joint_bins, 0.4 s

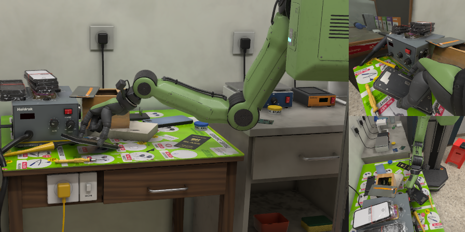R joints 18 10 92 -65 57, 629 -228 41, 36 35 -87, 70 -71 0, 49, tips 15 3 124, 15 89 125, 6 44 63, -11 42 56. Torso joints 598. Camera 461 1363 527, -4 -97 -25, -100 3 3

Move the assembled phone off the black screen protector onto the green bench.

127 126 116 143 130 88 128 128 128 128 128 128 128 128 128 128 128 128 128
